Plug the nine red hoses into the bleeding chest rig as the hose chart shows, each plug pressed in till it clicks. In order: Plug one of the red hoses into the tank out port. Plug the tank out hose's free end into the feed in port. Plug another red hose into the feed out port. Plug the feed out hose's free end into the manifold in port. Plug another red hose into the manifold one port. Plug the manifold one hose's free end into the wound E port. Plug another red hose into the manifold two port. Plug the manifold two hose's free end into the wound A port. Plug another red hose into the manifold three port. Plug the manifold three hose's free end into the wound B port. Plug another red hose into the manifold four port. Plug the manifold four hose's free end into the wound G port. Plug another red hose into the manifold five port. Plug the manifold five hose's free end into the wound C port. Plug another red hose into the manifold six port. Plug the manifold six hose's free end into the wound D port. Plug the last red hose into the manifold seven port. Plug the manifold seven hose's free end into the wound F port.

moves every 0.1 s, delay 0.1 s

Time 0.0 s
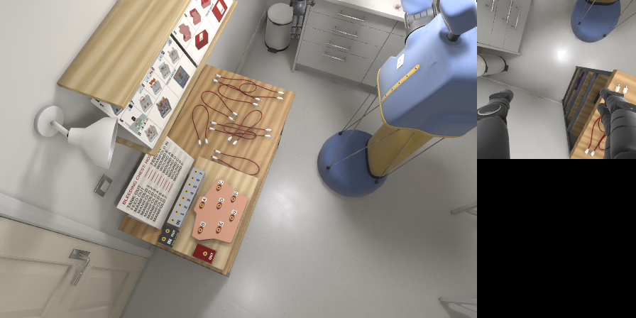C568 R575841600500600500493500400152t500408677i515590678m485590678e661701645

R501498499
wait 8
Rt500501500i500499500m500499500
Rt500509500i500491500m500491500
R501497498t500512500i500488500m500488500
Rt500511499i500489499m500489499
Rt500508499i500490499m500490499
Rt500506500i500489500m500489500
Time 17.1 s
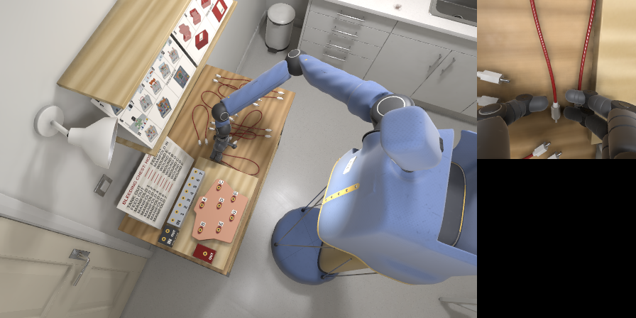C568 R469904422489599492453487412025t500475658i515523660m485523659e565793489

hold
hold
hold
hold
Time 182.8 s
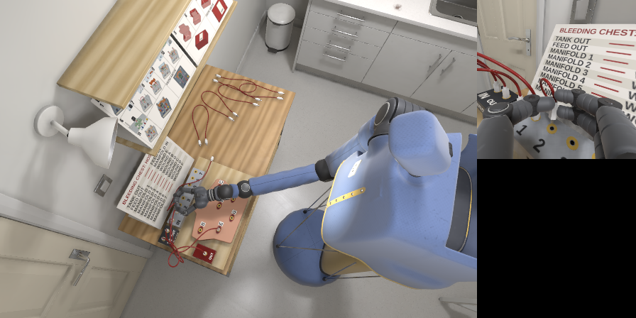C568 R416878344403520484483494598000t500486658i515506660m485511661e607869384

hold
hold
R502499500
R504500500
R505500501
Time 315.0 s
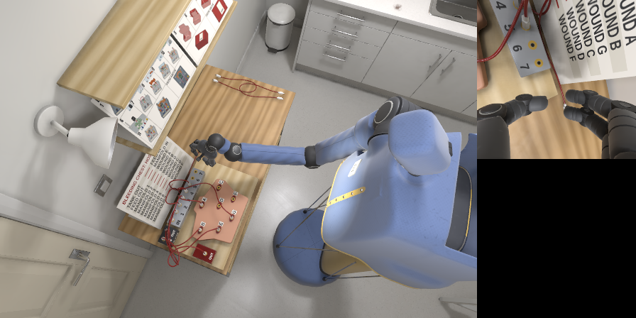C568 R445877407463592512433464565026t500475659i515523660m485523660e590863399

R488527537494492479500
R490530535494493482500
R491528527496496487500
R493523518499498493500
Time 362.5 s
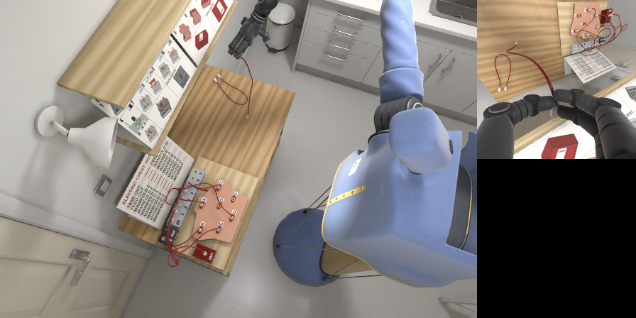C568 R493770484453584475449450430000t500486660i515504659m485512661e641704515

R497504511488524498500
R497506510488524498500
R497507507488524499500
R497510504488525499500
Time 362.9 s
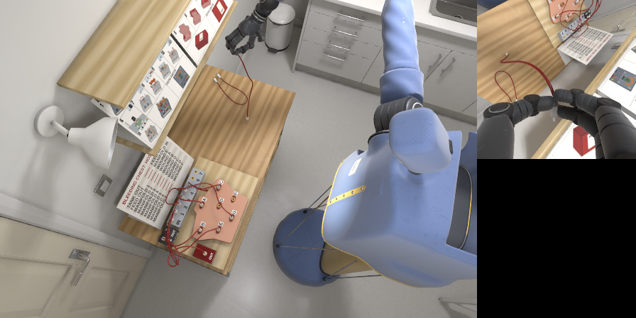C568 R491773489448582477428443460000t500486660i515504659m485512661e645708516

R497512501488524500500e511512501
R497513497488523501500e509510500
R498513494487522501500e509511500
R499515491486521501500
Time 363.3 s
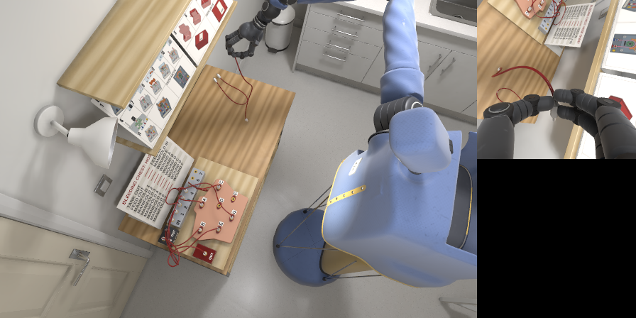C568 R489779490441579482420440499000t500486660i515504659m485512661e648712516

R500516487486519501500
R500516484487517501500
R501517481486514501500
R503517478486512501500
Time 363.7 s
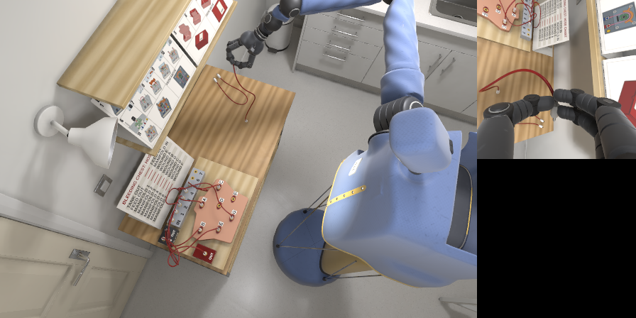C568 R488787485435574484426444538000t500486660i515504659m485512661e650717516

R505516473485509500500
R505516470485506499500
R506516467485502498500
R507515465485499498500e502505500
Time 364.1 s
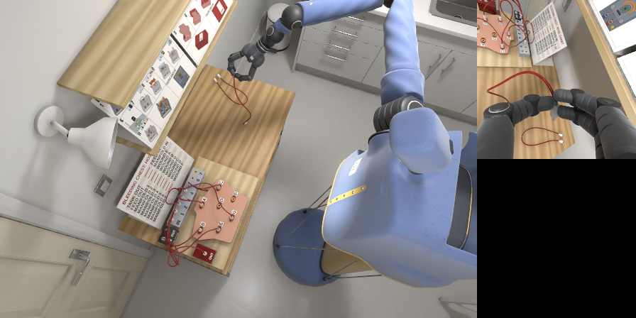C568 R489795473434571476432456559000t500486660i515504660m485512661e652721516

R507515462485498498500e499504500
R507515459485496498500e497507501
R506517458486495499500e494506501
R504518458487495500500
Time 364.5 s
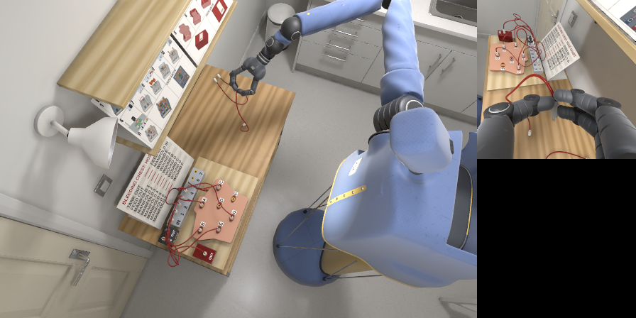C568 R492802458437567461429471564000t500486660i515504660m485512661e651723517

R501519457488496500500
R499521455489497501500
R495523455491498502500
R491525456493500502500e470508502
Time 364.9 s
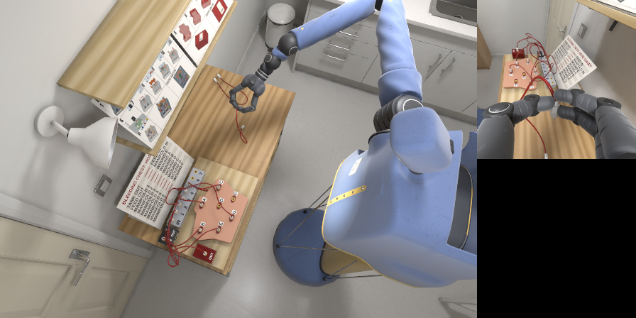C568 R492812437440558445426484565000t500486660i515504660m485512661e644725517

R486527457494502502500e464510502
R483527458495504503500e461514500
R480529460496506504500e458518498
R476530460497507505500e454525496
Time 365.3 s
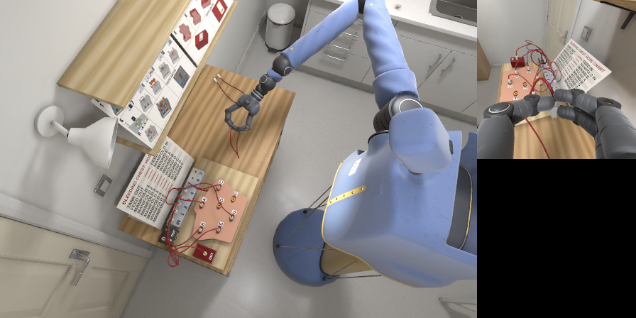C568 R486822421437553443428487568000t500486660i515504660m485512661e627730518

R472531462496508505500e451531493
R468532464496509506500e450537490
R465532466495510507500e449542486
R463532466494510507500e450547482
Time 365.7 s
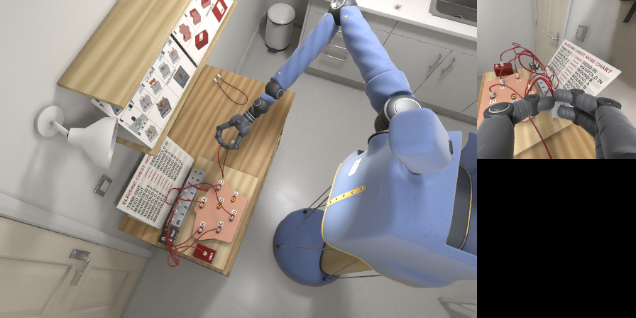C568 R471838404426544449438488578000t500486660i515504660m485512661e605742515

R461531469493509508500e454551478
R460530472493509509500e458555474
R460530474492508509500e462558470
R461530476492508508500e466556468
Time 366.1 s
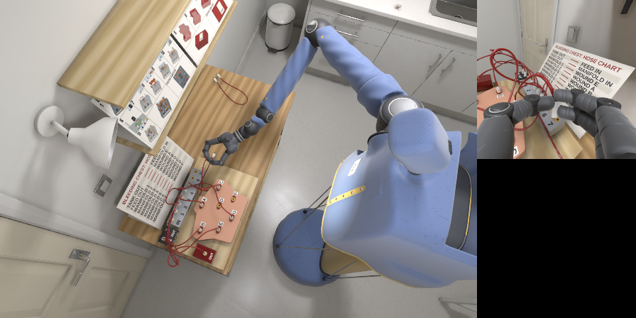C568 R456850393417532454449491585000t500486660i515504660m485512661e583762505

R464529480493507508500e470551467
R467527482493505507500
R474526485494504506500
R480524488496503505500e485534474
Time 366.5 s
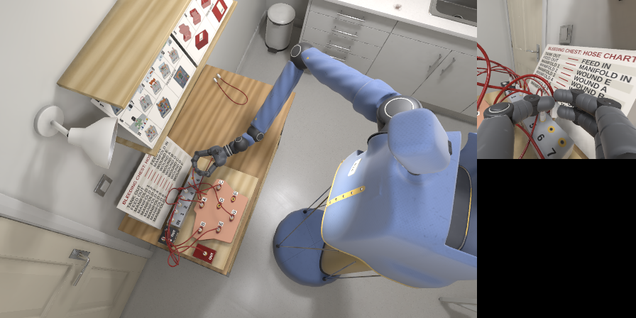C568 R438864383411517458457498590000t500486660i515504660m485512661e570784491

R486522491
R491520493500501501500t500513491
R496517496t500512492i500494496m500488494
R500514497t500511493i500495497m500489495e497508493
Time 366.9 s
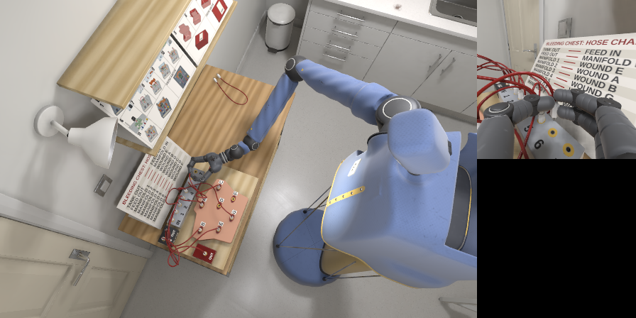C568 R433872381410513459459500591000t500486660i515504659m485512661e565795483

R501509498502500499500t500508495i500498498m500492497
R501505498
Ri500497498
hold
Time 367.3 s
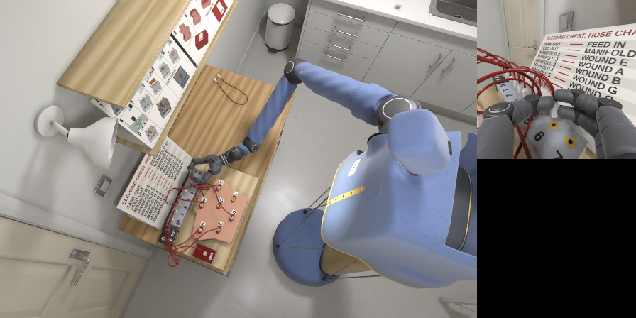C568 R433878380410514460459499591001t500486660i515506660m485512661e564797481

hold
hold
hold
R500499500
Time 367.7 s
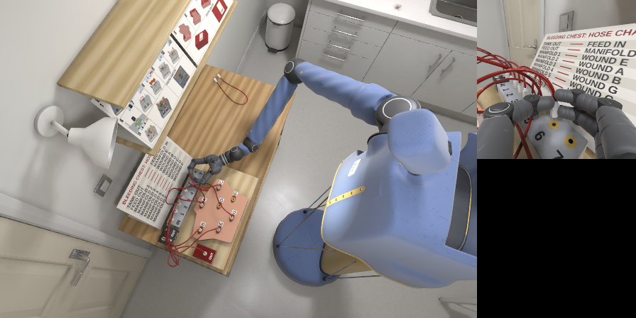C568 R433878380410514460459499591001t500486660i515506660m485512661e564797481

hold
hold
hold
hold
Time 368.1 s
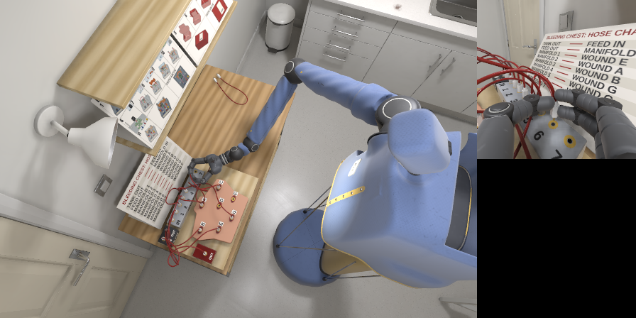C568 R432878380410514460459499591001t500486660i515506660m485512661e564797481

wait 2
R502499499
R504499500
R505499500
R506500500
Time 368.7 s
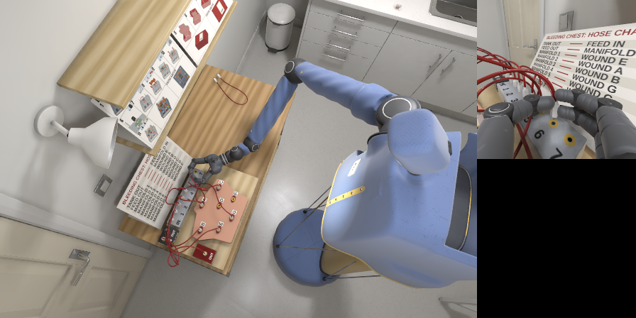C568 R433878381410514460459499591001t500486660i515506661m485512662e565797481

R504501500
R501502499
R498502498
R497503497
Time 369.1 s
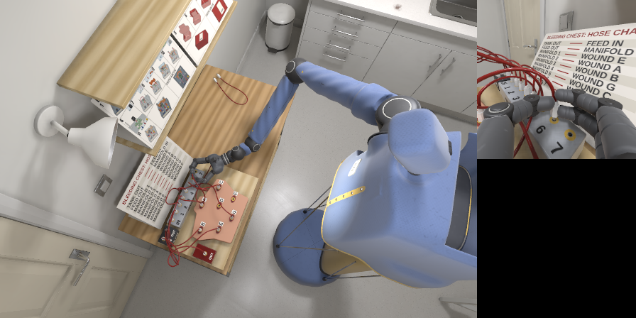C568 R434879381410514460459499591001t500486660i515506661m485512662e566797481

R497503497
R498503497
R498503498
R501499499
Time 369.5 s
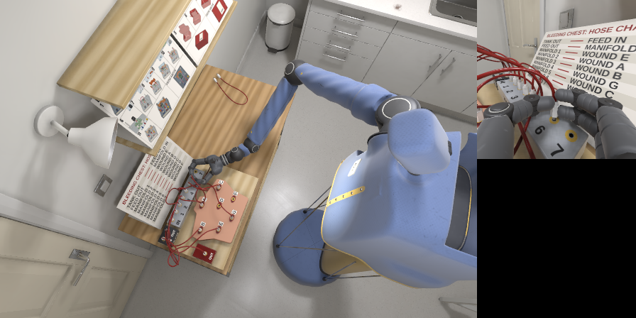C568 R433880380410514459459499591001t500486660i515507661m485512662e565799480

Rt500509495i500494496m500490496
hold
hold
Rt500509494
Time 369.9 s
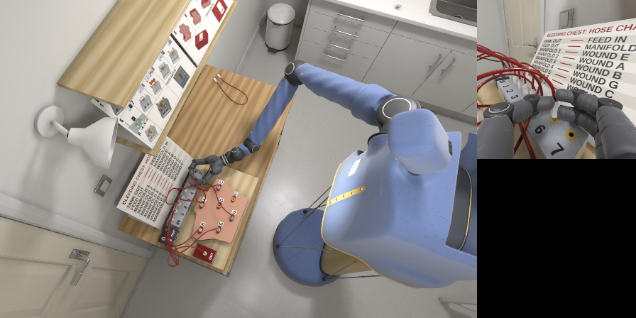C568 R433880380410515460459499591001t500486660i515507661m485512662e565799480

hold
Rt500510494
R500500499t500511493i500493495m500489495
R500503499t500510494i500494496m500490495
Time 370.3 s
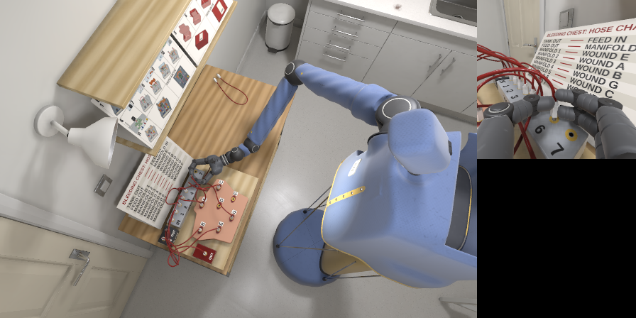C568 R433880380410515460459499591001t500486660i515507661m485512662e565799480

R500506499t500511493i500493495m500489495
R500507499500500501500t500512492i500492494m500488494
R500507499t500513492i500491494m500487494
R501507499500500501500t500515491i500490493m500486493
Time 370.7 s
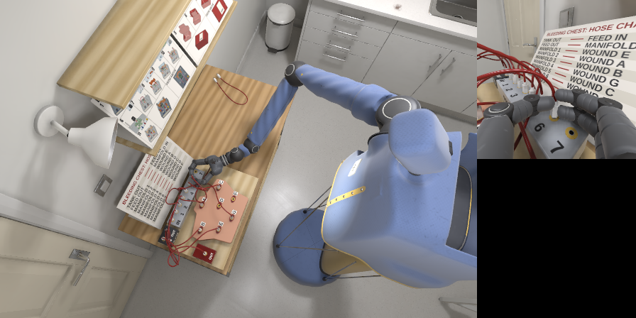C568 R433882380410514459459499591001t500486660i515506661m485512661e565800479

R501508499
R501509499500500501500
R501508499i500491494
R501507500499501501500
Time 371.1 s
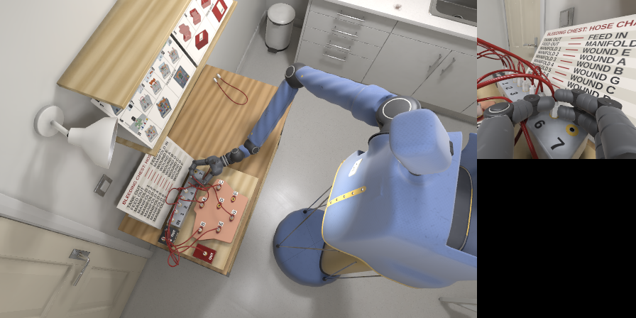C568 R433883380410512459459498591000t500486660i515506660m485512661e565802478

R501509500499501502500
R501509500500500502500
R501510500500500501500
R501510500499500501500
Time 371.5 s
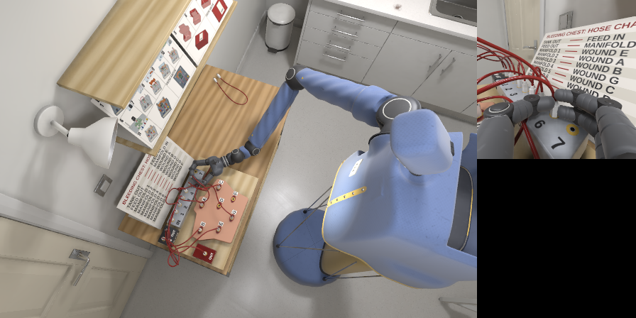C568 R433883380409510460459498591000t500486660i515505660m485512661e566804477

R501510500500500501500
hold
hold
R502499499t500514491i500492494m500487494
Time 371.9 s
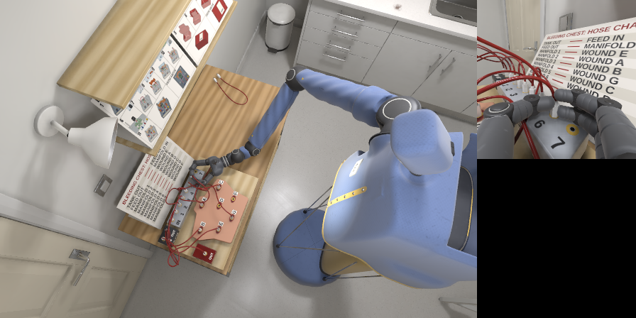C568 R433883380409508459459499591000t500486660i515505660m485512661e566805476

R504499499t500508494i500499496m500493496
Rt500496499i500510499m500504498
Rt500490499i500517500m500510499
R504500499500500501500t500489500i500516501m500512500
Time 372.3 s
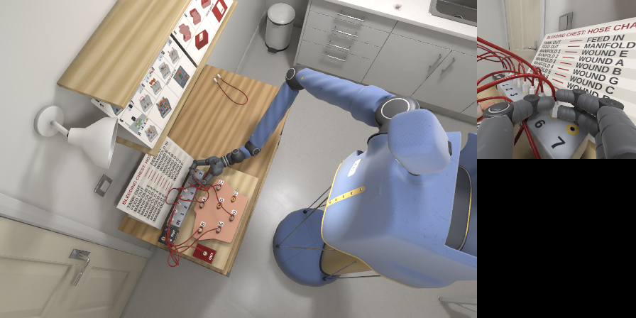C568 R433883380409509459459499591003t500485659i515509660m485513660e567805477

Rt500492500i500510501
R504498500t500497499i500503500m500503500
R509496502
R519493507e511493512
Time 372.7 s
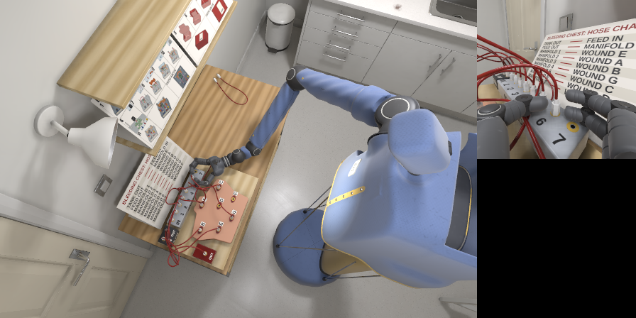C568 R435883381409508460459498591026t500475659i515524660m485524660e568805477

R529489512e518488519
R536483518502501496500e525478528
R534478522504503492500e527467534
R519473522508506486500e516455533
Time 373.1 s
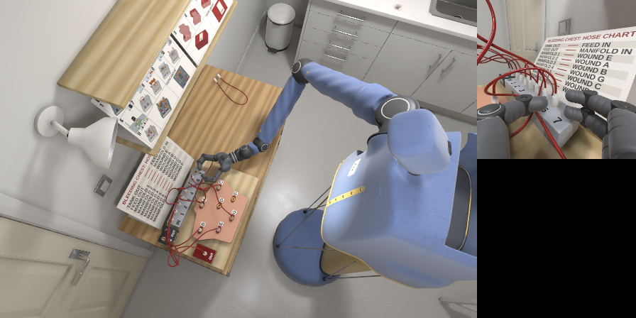C568 R446879386409511461460498592026t500475658i515523660m485524660e576799486

R502472519512508481500e502448527
R491470517516509480500e490445520
R489472516518509481500e483447513
R491476517519507483500e483458507
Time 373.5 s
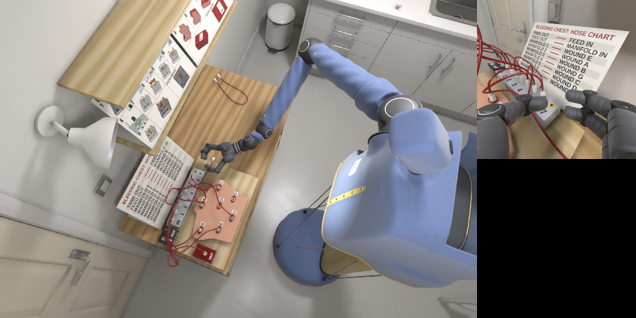C568 R450868396411538475470491595026t500475658i515523660m485524660e578779497

R493482518520505486500e490477503
R497491519521501487500e496494500
R501501517520495487500e498502498
R505510513516487485500e498499499
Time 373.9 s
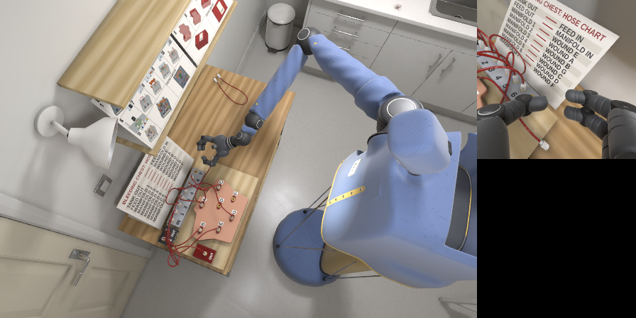C568 R447862405420560496473470591026t500475658i515523660m485524660e574769499

R508516508511482482500
R510518504505480480500
R511519500499480479500
R512518499496481478500
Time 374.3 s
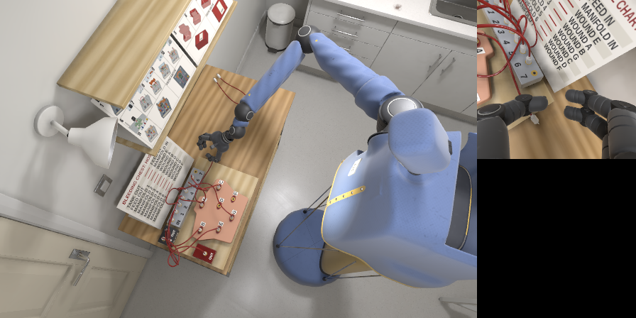C568 R451870409437577490445465575026t500475658i515523660m485524660e572766499

R512518498494482476500e473486489
R511522499493484476500e467490484
R509527499494487478500e466498480
R505531498497493486500e474509481
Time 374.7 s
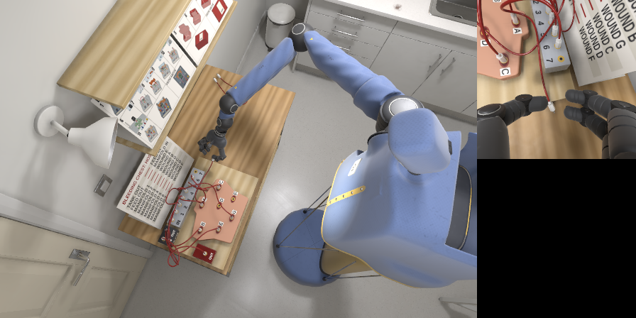C568 R456878409465590472421488561026t500475658i515523660m485523660e563761496

R500531496e484516485
R500523496500499499500
R500511497
R500504499
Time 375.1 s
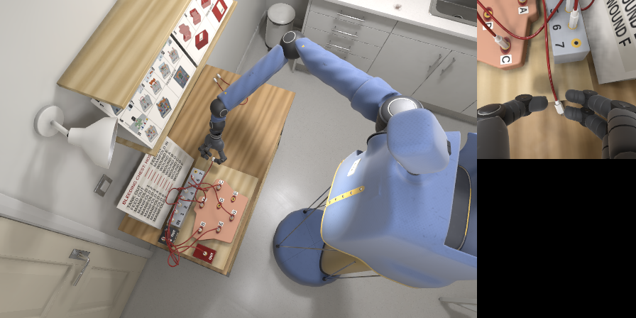C568 R458893408483592466415504553026t500475658i515523660m485523660e556765490

hold
R500499499
hold
hold
R500499500499499500500
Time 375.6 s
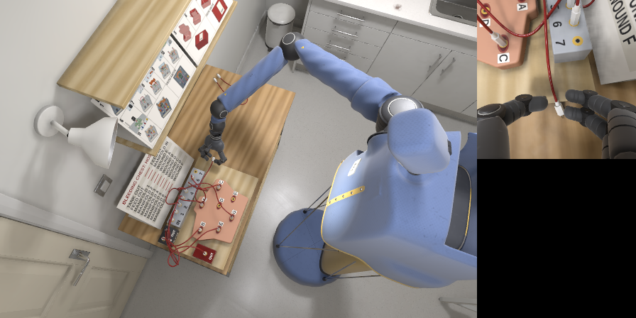C568 R458894408483592466415504553026t500475658i515523660m485523660e556766489

R500501501498497500500
R500502502498497500500
R501502502498497500500
R501502502498497501500
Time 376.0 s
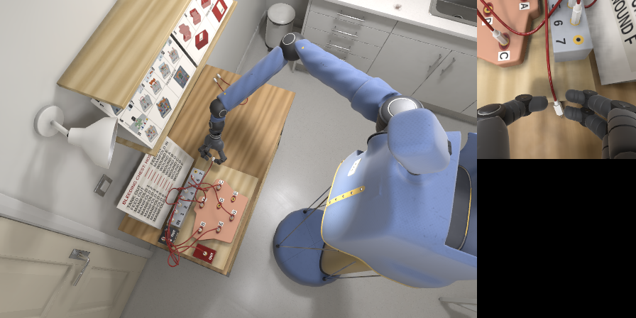C568 R458895408484592463414505550026t500475658i515523660m485523660e556767489

R500502502498497501500
R500502502499496500500
R501502501499496500500
R500502500499498500500
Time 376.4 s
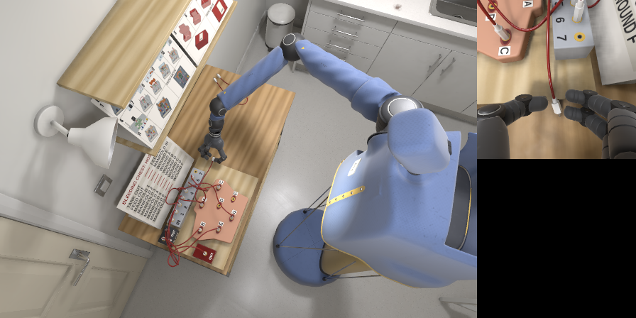C568 R458896410486591460411506545026t500475658i515523660m485523660e556767489

R500503498
R501504496
R501504496
R501504496
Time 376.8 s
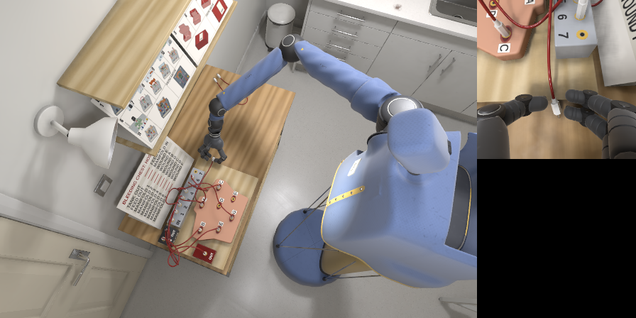C568 R458898410487590459410507544026t500475658i515523660m485523660e556769488

R500503496
R500504496
R500503497
R501501498
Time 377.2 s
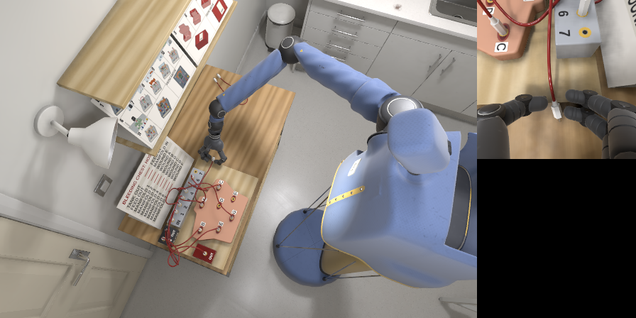C568 R458900409487590459410507544026t500475658i515523660m485523660e555770487

R501498499t500500501
hold
Rt500500501
R500499499
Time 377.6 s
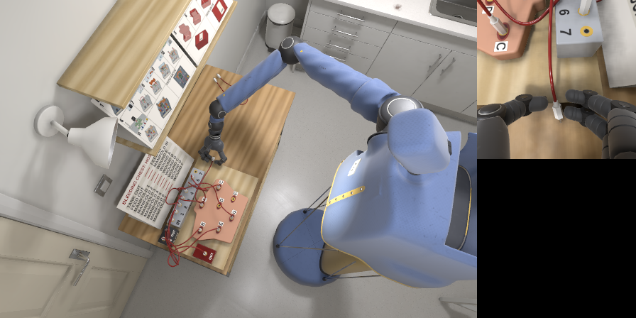C568 R458901408487590459410507544026t500475658i515523660m485523660e555771487

hold
hold
R500500498t500505500i500495500m500495500
R500501498
Ri500495500m500495500
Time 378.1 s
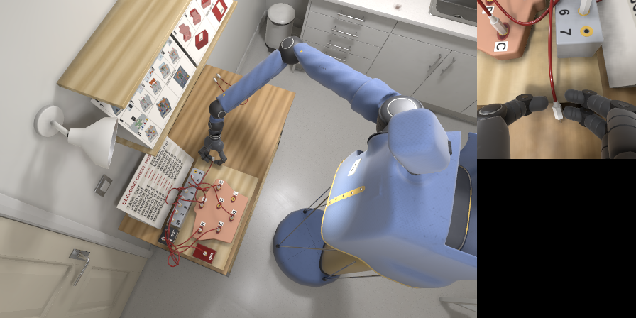C568 R458901408487590459410507544024t500475658i515522660m485522660e555771487

Rt500503501i500495500m500495500
Ri500495500m500495500
Rt500503501i500495500m500495500
R499501498t500504501i500495500m500495500
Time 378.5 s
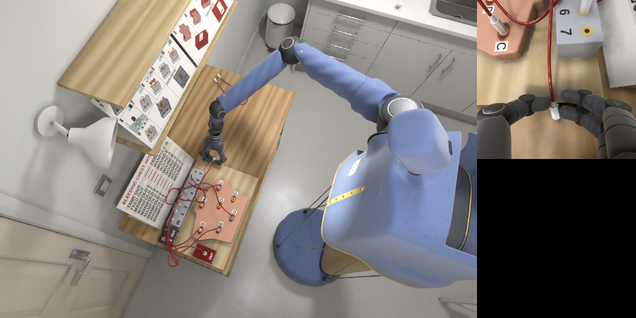C568 R458901408487590459410507544013t500479658i515515660m485515660e555771487

Rt500504500i500495500m500495500
Ri500495500m500498500
Rt500501500i500499499m500498499
Rt500505498i500497497m500495497
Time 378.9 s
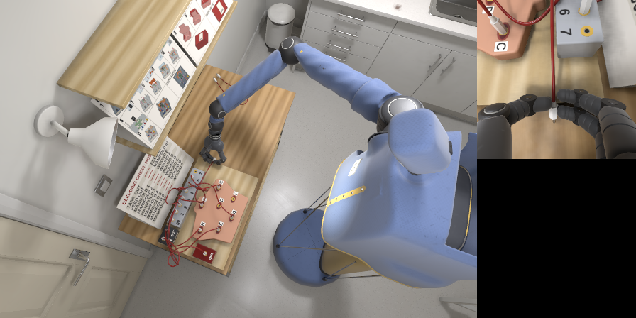C568 R458901408487590459410507544007t500482658i515509660m485512661e555771487

Rt500509496i500494496m500492495
R500499499t500510495i500493496m500491495
R500496499t500510496i500493497m500490496
R500493499m500491496
